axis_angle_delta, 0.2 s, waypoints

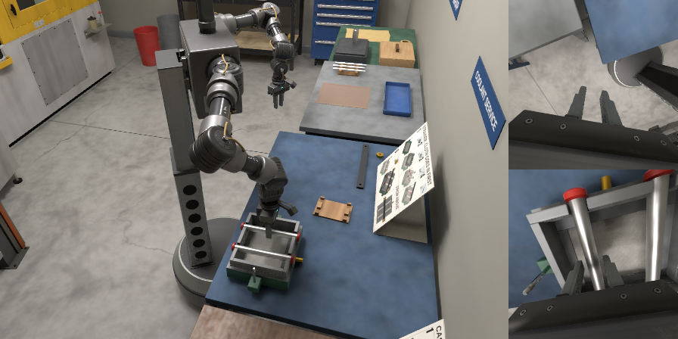R 131 -561 929, 0 -1 -100, -51 -86 1, 35. L 402 216 981, 0 0 -100, -89 -45 0, 26. Base. Camera -134 -1474 1954, 18 77 -62, 97 -25 -3

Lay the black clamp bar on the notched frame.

right position: 0.0 0.0 2.1
left position: 0.0 0.0 0.0
base: 0.0 0.0 0.0
